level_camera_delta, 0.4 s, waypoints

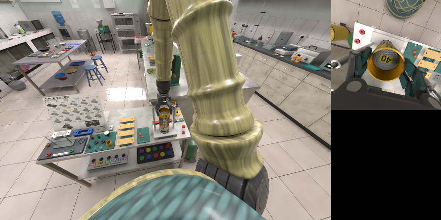R -9 553 553, 1 100 -1, -98 0 -19, 79. Base. Head -41 44. Camera 803, 0 69 72, 100 0 0

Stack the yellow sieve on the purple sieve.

R500506499501500500490 B500500500
